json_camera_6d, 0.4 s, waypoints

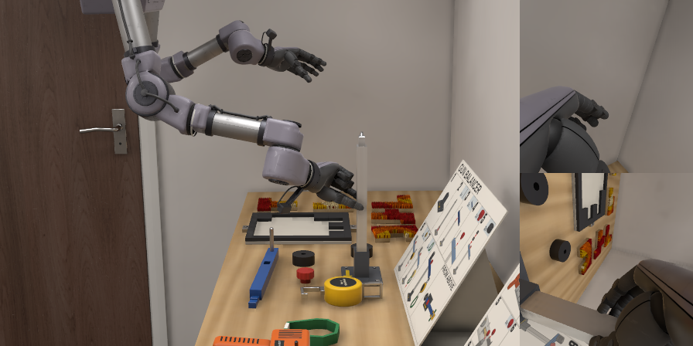R 217 69 1768, 88 47 5, 6 -21 97, 23, tips 15 27 124, 22 65 125, 5 65 125, -12 43 55, -28 40 51. L 156 -288 2252, 81 58 -6, -37 43 -82, 96, tips 15 12 123, 26 -105 124, 5 -106 125, -16 -106 122, -40 -102 103. Base. Camera 650, -3 -97 -23
{"right": {"position": [0.217, 0.069, 1.768], "rotation": [-0.468, 0.857, 0.217, 0.058, -0.215, 0.975], "gripper": 0.023, "thumb": [0.015, 0.027, 0.124], "index": [0.022, 0.065, 0.125], "middle": [0.005, 0.065, 0.125], "ring": [-0.012, 0.043, 0.055], "little": [-0.028, 0.040, 0.051]}, "left": {"position": [0.156, -0.288, 2.252], "rotation": [0.456, -0.690, -0.563, -0.369, 0.429, -0.825], "gripper": 0.096, "thumb": [0.015, 0.012, 0.123], "index": [0.026, -0.105, 0.124], "middle": [0.005, -0.106, 0.125], "ring": [-0.016, -0.106, 0.122], "little": [-0.040, -0.102, 0.103]}, "base": [0.000, 0.000, 0.000]}

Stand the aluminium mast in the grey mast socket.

{"right": {"position": [0.218, 0.089, 1.773], "rotation": [-0.469, 0.856, 0.216, 0.059, -0.214, 0.975], "gripper": 0.009, "thumb": [0.020, 0.065, 0.106], "index": [0.020, 0.045, 0.118], "middle": [0.005, 0.046, 0.116], "ring": [-0.012, 0.042, 0.056], "little": [-0.027, 0.040, 0.051]}, "left": {"position": [0.156, -0.288, 2.252], "rotation": [0.456, -0.690, -0.563, -0.370, 0.428, -0.825], "gripper": 0.096, "thumb": [0.015, 0.012, 0.123], "index": [0.026, -0.105, 0.124], "middle": [0.005, -0.106, 0.125], "ring": [-0.016, -0.106, 0.122], "little": [-0.040, -0.102, 0.103]}, "base": [0.000, 0.000, 0.000]}
